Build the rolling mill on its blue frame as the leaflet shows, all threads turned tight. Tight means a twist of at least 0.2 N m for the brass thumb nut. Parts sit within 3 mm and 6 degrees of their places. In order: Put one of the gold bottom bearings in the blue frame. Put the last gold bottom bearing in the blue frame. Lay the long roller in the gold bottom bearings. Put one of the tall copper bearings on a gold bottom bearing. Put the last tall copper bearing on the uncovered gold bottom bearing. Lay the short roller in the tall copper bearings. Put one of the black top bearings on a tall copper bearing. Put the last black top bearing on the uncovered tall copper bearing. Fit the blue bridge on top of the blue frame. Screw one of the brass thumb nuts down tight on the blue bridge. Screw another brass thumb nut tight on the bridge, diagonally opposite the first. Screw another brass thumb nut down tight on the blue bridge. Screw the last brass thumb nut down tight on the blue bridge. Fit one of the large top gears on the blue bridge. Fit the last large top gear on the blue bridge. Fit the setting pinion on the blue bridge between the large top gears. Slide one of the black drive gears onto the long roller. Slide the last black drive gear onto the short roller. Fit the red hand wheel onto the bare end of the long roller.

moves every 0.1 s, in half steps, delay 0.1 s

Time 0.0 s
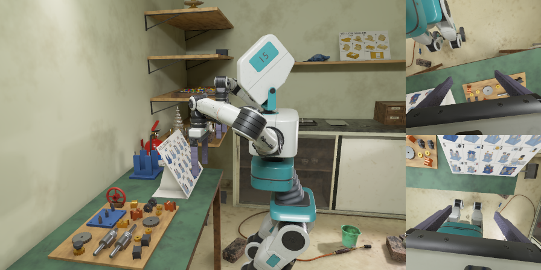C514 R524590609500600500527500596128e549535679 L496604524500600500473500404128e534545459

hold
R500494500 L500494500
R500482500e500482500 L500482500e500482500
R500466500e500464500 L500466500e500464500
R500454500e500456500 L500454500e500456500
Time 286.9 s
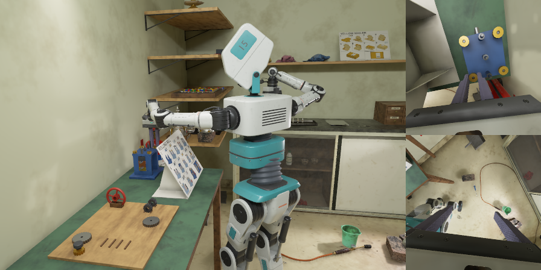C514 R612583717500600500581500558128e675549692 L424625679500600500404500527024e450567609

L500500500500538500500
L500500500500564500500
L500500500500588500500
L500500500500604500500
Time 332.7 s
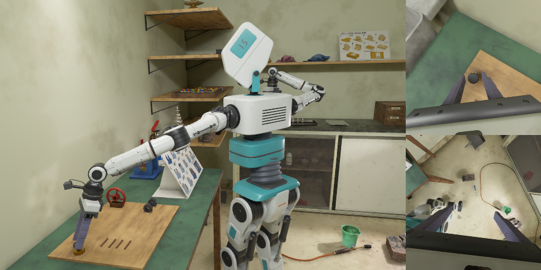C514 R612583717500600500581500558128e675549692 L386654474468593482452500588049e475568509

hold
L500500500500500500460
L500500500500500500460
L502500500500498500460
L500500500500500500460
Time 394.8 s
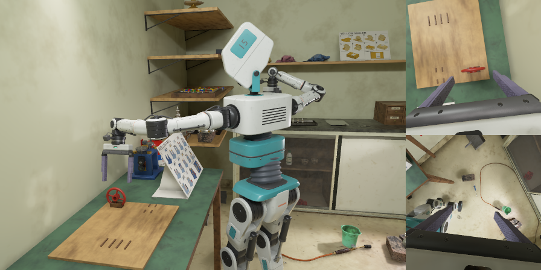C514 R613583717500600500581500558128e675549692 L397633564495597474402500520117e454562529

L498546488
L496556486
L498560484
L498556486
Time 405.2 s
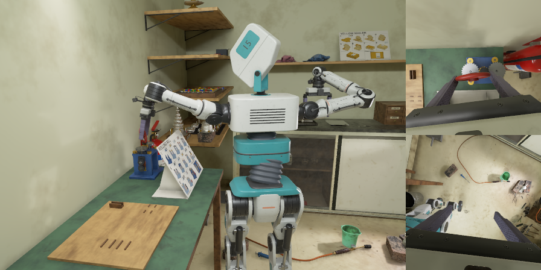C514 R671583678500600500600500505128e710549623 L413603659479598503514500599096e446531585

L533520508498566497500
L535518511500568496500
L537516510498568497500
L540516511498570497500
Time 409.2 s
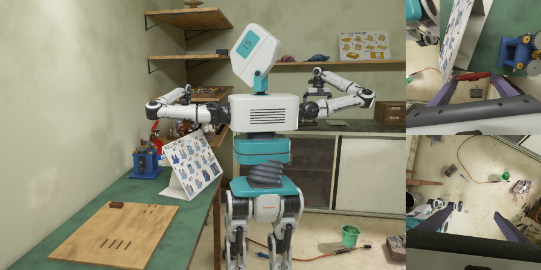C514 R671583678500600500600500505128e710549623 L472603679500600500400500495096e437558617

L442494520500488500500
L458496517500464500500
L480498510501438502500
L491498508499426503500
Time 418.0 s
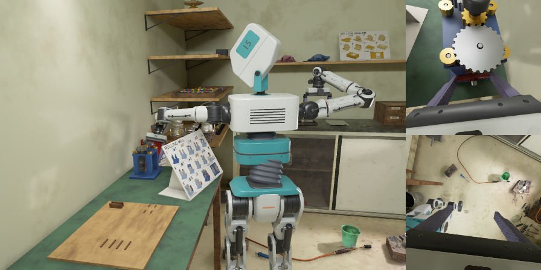C514 R671583678500600500600500505128e710549623 L415650688478588459403484518110e447569646

hold
hold
hold
L504482507500500500503
L507462515500500500508
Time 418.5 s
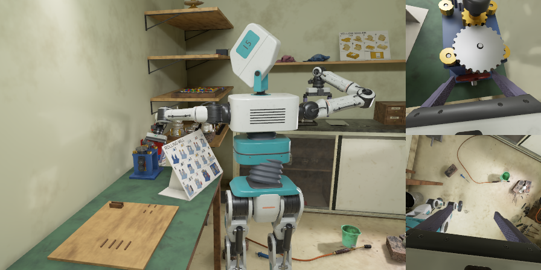C514 R671583678500600500600500505128e710549623 L415650688478588459403484518112e447569646

L510450520
L513446520500500500512
L518446522499502498500
L528450522499506498500
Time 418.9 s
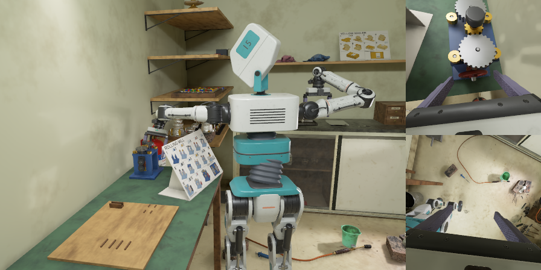C514 R671583678500600500600500505128e710549623 L417638692478589459403484518124e448565648

L549456526498518497500e503476508
L570462529497530495503e506474506
L583464531497534495500e506484510
L587466533497534495500e511486514
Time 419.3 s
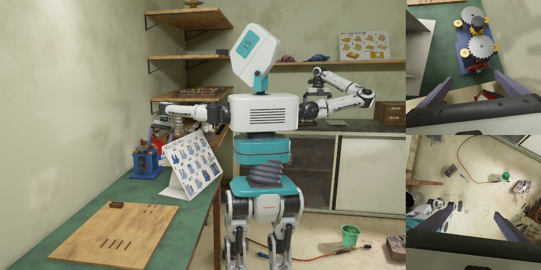C514 R671583678500600500600500505128e710549623 L427630697475589461406487531127e449561649

L586470536497536492500
L583472535497536492500
L579476535497536492500
L576480538496536493500e528484534
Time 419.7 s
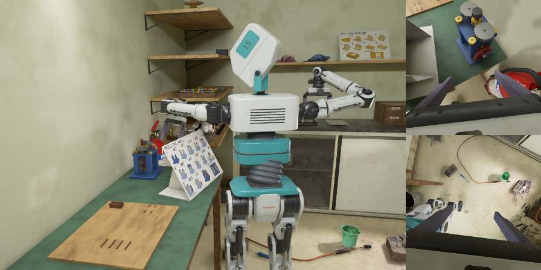C514 R671583678500600500600500505128e710549623 L448622706468589469420492559127e453557655

L573484537496536493500e532468532
L573484537497536492500e535462533
L573482537497534492500e535472530
L573484534497536492500e535476530
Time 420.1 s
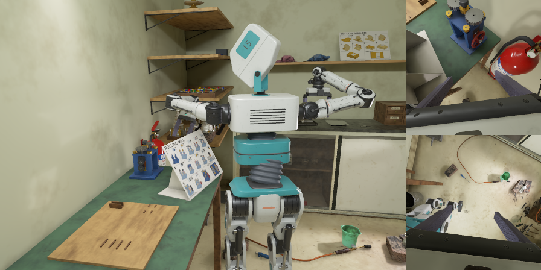C514 R671583678500600500600500505128e710549623 L465618714465590476439498579127e461551662

L573488530499536494500e536472527
L577488525499536494500
L577490518497536492500
L577494513497536492500
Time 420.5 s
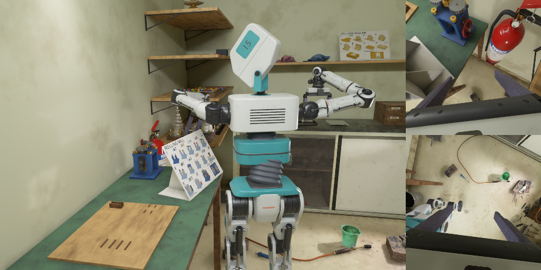C514 R671583678500600500600500505128e710549623 L479616720463591483460501592127e467547667

L576496509497536492500
L578498503497536492500
L578500496497534492500
L580500492497534492500
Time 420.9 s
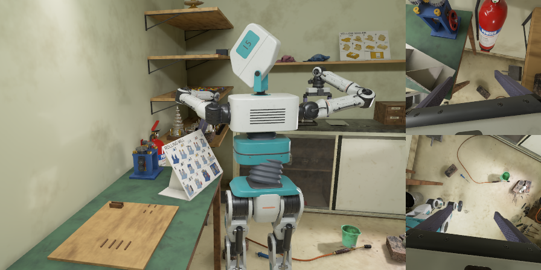C514 R671583678500600500600500505128e710549623 L497614722465593491487504599127e472546671

L581502487497536492500
L581504482499536494500
L580506481499536494500
L577506480497536492500
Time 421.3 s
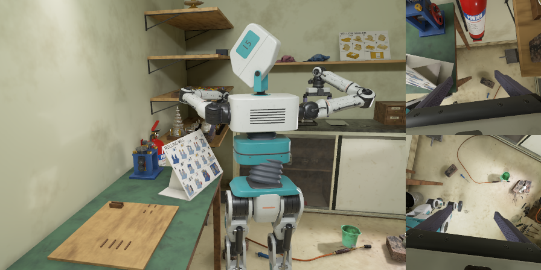C514 R671583678500600500600500505128e710549623 L517615718468595500519506598127e479545674

L574506475497536492500
L569508471496536493500
L563512465496536493500
L561514457497536492500e509496504
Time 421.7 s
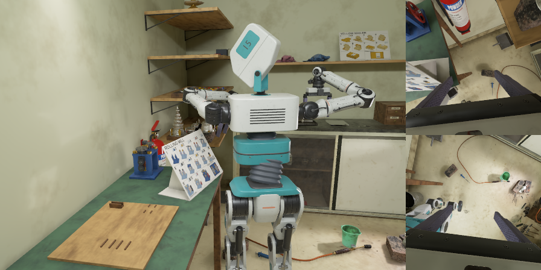C514 R671583678500600500600500505128e710549623 L533617712474596506546507589127e483546677

L558518442497536492500
L559524428497536492500
L551528416496536493500
L540530409496534493500
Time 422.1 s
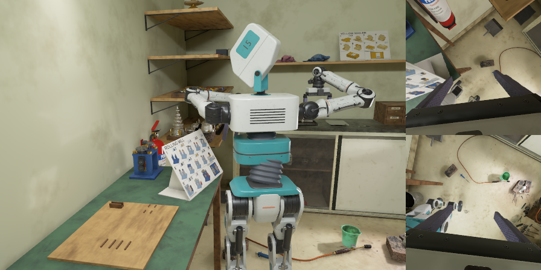C514 R671583678500600500600500505128e710549623 L546621698481598511569505572127e485547678

L533532406496534493500
L531534403496534493500
L528534402496534493500
L527530408497532492500
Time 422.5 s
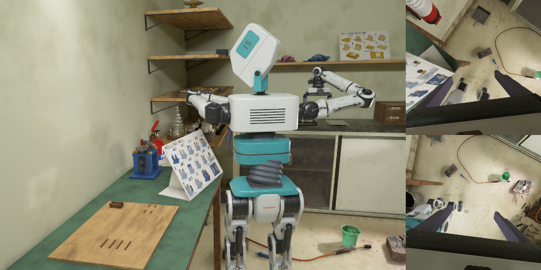C514 R671583678500600500600500505128e710549623 L552628680488598513584503554127e487550679

L521524428497524495500
L514516451496516498500
L508510471497510499500
L505506485499506498500
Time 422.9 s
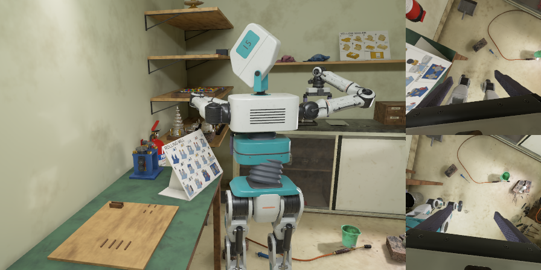C514 R671583678500600500600500505128e710549623 L557633663495599513593500536127e492554681

hold
hold
L500500500
hold
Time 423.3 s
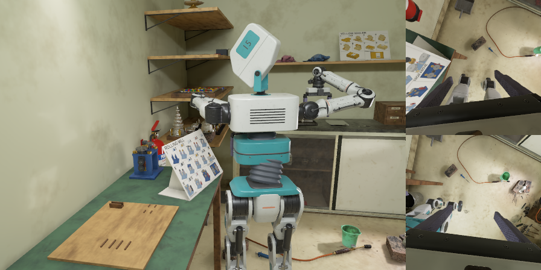C514 R671583678500600500600500505128e710549623 L558634662496599513594500534127e492554681

hold
B500500503
B500500511
B500500522
R498500501 L498500501 B500500533
B500500543
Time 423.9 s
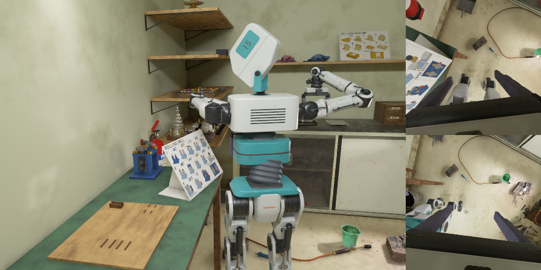C514 R667583682500600500600500510128e708549632 L555634661495599512592500539127e487554676

R498500501 B500500552
B500500560
R498500501 B500500567
L497500499 B500500572
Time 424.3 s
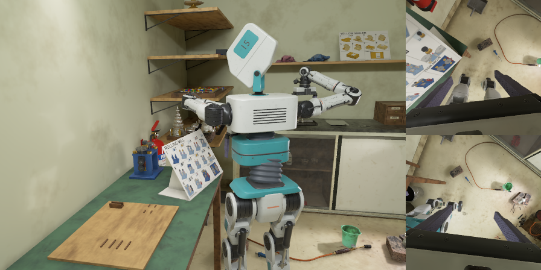C514 R651583697500600500596500527128e700548655 L544634656493599511584500554127e475554659

Le502492499 B500500575
B500500577
R500500500 B500500577
B500500574
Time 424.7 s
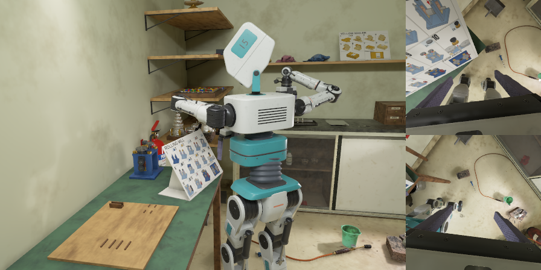C514 R626583712500600500588500548128e683548683 L531634648490599510569500572127e463553633

B500500570
B500500565
B500500559
B500500550
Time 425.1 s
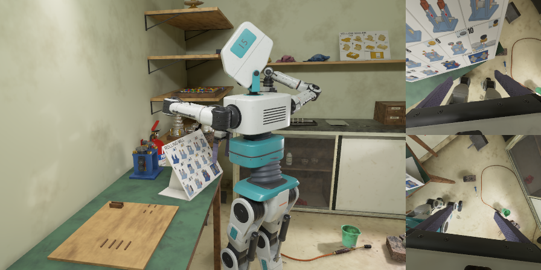C514 R601583720500600500575500566128e663548703 L522634637489599507553500585127e458553610

B500500540
R502500500 L502500502 B500500530
B500500520
R502500500
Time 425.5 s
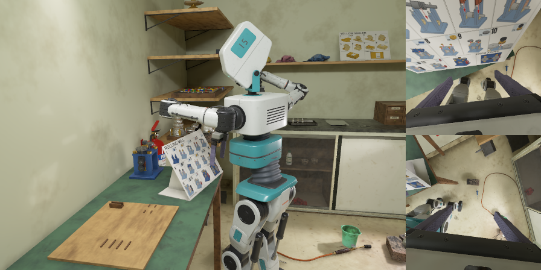C514 R586583722500600500567500574128e652548712 L518634631488599506542500591127e457553599

hold
R502500500
hold
hold
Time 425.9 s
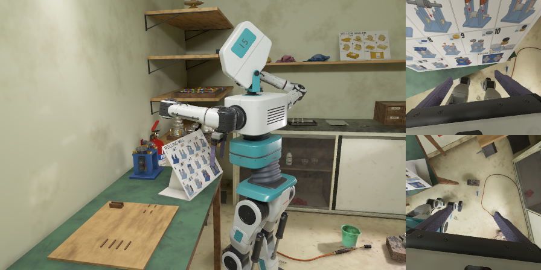C514 R586583722500600500567500574128e653549712 L517634631488599506542500591127e458553599

E499501
E484500
E456500
E422500
E396500
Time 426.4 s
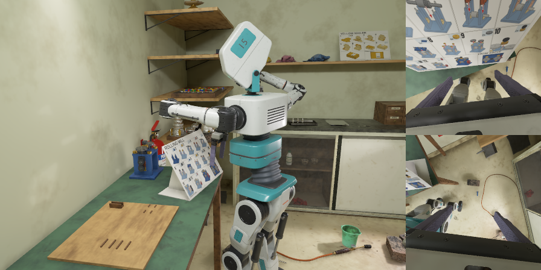C514 R586583722500600500567500574128e653549712 L517634631488599506542500591127e458553599

E386500
E395500
E422500
hold
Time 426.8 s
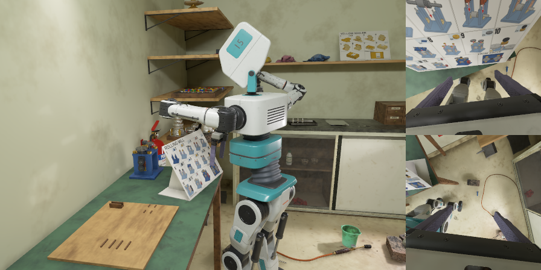C514 R586583722500600500567500574128e653549712 L517634631488599506542500591127e458553599

hold
hold
hold
hold
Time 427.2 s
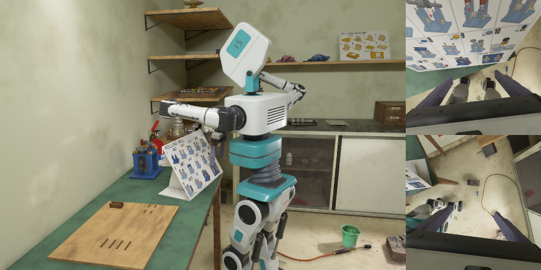C514 R586583722500600500567500574128e653549712 L517634631488599506542500591127e458553598

hold
hold
L497522499
L497546499500502500500
L496572500
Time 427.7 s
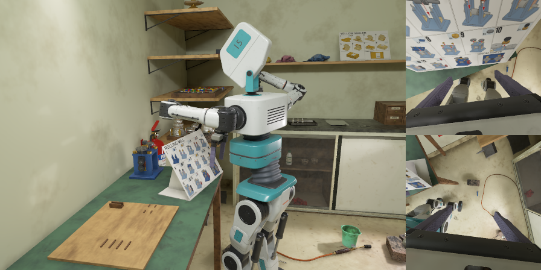C514 R586583722500600500567500574128e653549712 L517637631488599506542500591127e457554599

L493586499500504500500
L491578500
L487558502501502502500e499526498
L483534506
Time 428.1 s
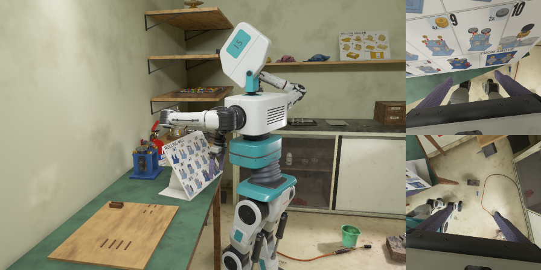C514 R586583722500600500567500574128e653549712 L515654631488599506544500590127e457565599

L480514510
L482504509
L486500507500498500500
L488500508
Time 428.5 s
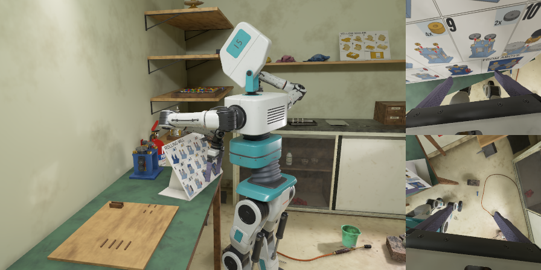C514 R586583722500600500567500574128e653549712 L511657632487599506544500590127e457566597

L488500508502496499500
L484500508500494500500
L478500511500492500500
L478500511500492500500
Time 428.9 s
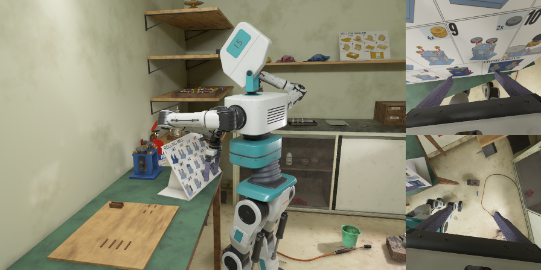C514 R586583722500600500567500574128e653549712 L508657634488599506541500591127e455566595

L480500510500492500500
L480500510500492500500
L480500510500494500500
L480502510500494500500
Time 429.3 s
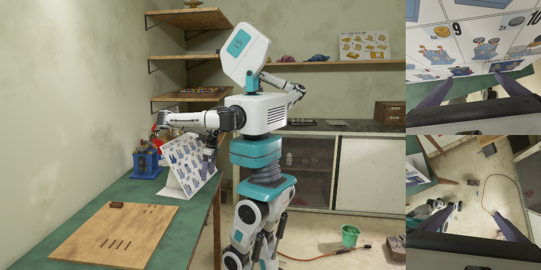C514 R586583722500600500567500574128e653549712 L504657637488599505536500593127e454565592

L480502510500492500500
L478500511499492503500
L480500510498492501500
L480500510500492500500
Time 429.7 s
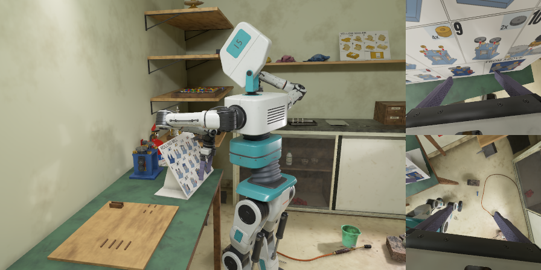C514 R586583722500600500567500574128e653548712 L500657639487599504531500595127e454565591

L480502510500492500500
L478502511501492502500
L480502510500492500500
L480500510500492500500
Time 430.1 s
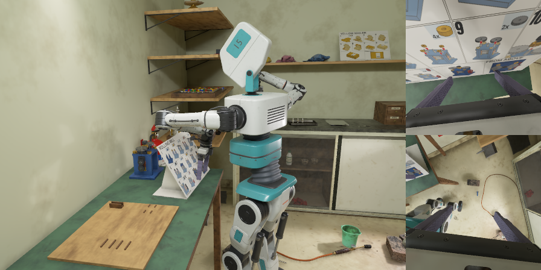C514 R586583722500600500567500574128e653548712 L495657641487599504526500597127e453565589

L480500510500492500500e500492500
L479502508498492501500
L482500509498494501500
L484500508500494500500
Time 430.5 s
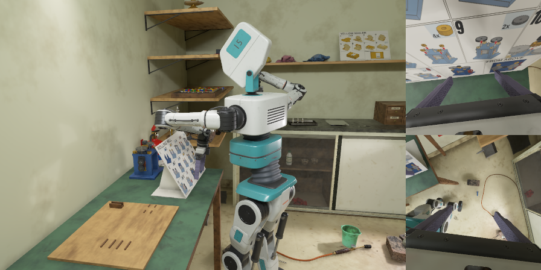C514 R586583722500600500567500574128e653549712 L492657643487599503521500598127e453564589

L487500506
hold
L498502501501498502500
hold
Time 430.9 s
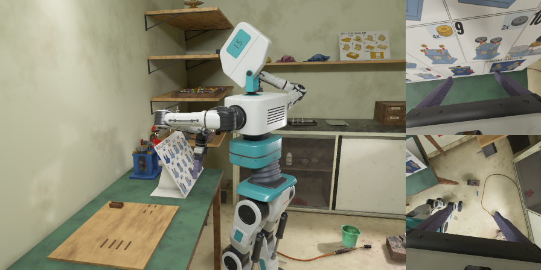C514 R586583722500600500567500574128e653549712 L489657644487599503519500598127e453564589

hold
hold
L518496496
L536492491
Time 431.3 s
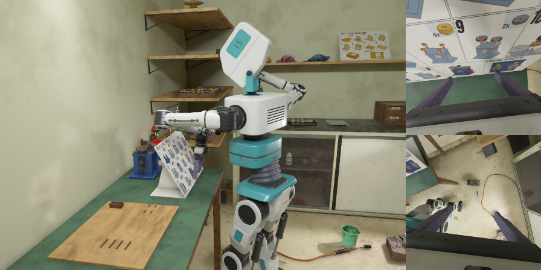C514 R586583722500600500567500574128e653549712 L491657643486599503518499598127e453564589

L547482491
L550470489
L548450490
L547432491
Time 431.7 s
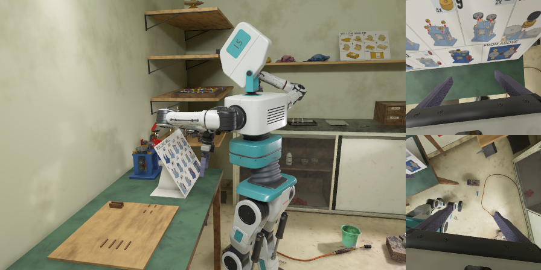C514 R586583722500600500567500574128e653549712 L500652641486599503518499598127e454563593

L544424490e513452522
L539428490e511454517
L528444493
L518464496
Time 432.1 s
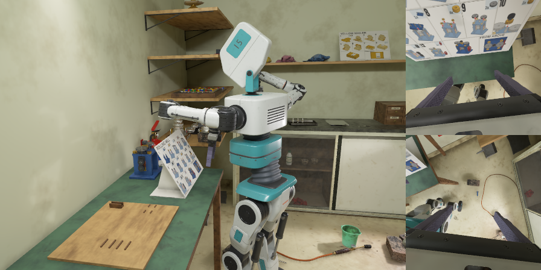C514 R586583722500600500567500574128e652549712 L510635639486599503518499598127e457553598

L511480499
L506490499
hold
L502498499
